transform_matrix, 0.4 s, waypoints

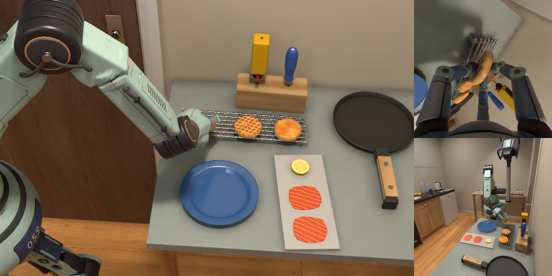R 428 296 68, 11 76 -64, 8 64 77, 21, tips 0 -20 145, 14 9 145, -15 9 145. Base. Camera 560 -564 1039, -9 64 -76, 99 14 0
matrix: -0.991 0.078 0.105 0.428 0.131 0.639 0.758 0.296 -0.008 0.766 -0.643 0.068; gripper: 0.021; thumb: 0.000 -0.020 0.145; index: 0.014 0.009 0.145; middle: -0.015 0.009 0.145
base: 0.000 0.000 0.000

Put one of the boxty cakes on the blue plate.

matrix: -0.923 0.360 0.136 0.434 0.327 0.545 0.773 0.281 0.204 0.757 -0.620 0.108; gripper: 0.016; thumb: 0.000 -0.017 0.144; index: 0.014 0.007 0.144; middle: -0.015 0.008 0.144
